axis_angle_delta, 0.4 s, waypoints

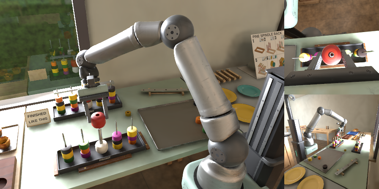R 376 -327 186, 0 50 -87, 100 0 0, 55. Base. Camera 467 358 718, -31 -79 -53, -93 36 1

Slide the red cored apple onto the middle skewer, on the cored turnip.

position: 0.0 0.0 -4.6; rotation: 0.29 -0.90 -0.32 0.1; gripper: 5.3
